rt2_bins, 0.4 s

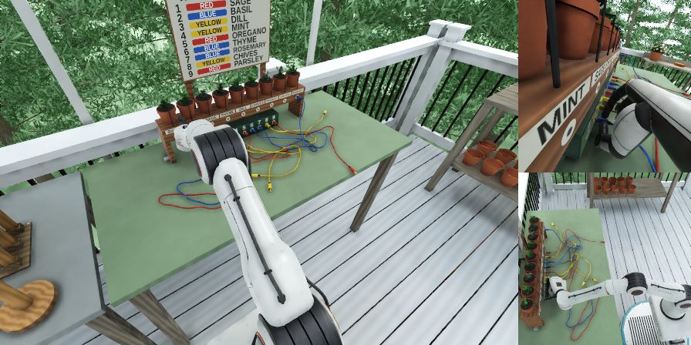R 867 -239 24, 43 -20 -88, -3 -98 21, 2, tips 25 49 154, 29 81 157, 9 64 89, -15 62 79, -31 60 72. Base. Head -33 44. Camera 12 111 721, 60 -39 -69, -54 -84 0

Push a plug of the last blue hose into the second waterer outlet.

0 115 128 128 129 123 135 242 128 126 128 127 131 128 128 127 132 128 127 131 127 127 130 128 128 128 128 128
